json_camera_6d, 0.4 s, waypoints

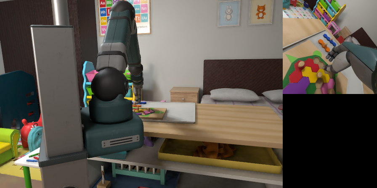R -22 43 1331, 4 98 19, 13 -20 97, 23, tips 15 28 125, 24 65 126, 6 66 126. Base. Camera 371, -3 -98 -19
{"arm": {"position": [-0.022, 0.043, 1.331], "rotation": [-0.991, 0.012, 0.135, 0.130, -0.196, 0.972], "gripper": 0.023, "thumb": [0.015, 0.028, 0.125], "index": [0.024, 0.065, 0.126], "middle": [0.006, 0.066, 0.126]}, "base": [0.000, 0.000, 0.000]}

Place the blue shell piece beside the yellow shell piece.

{"arm": {"position": [-0.025, 0.015, 1.480], "rotation": [-0.993, 0.010, 0.115, 0.110, -0.197, 0.974], "gripper": 0.023, "thumb": [0.015, 0.027, 0.125], "index": [0.024, 0.066, 0.126], "middle": [0.006, 0.066, 0.126]}, "base": [0.000, 0.000, 0.000]}
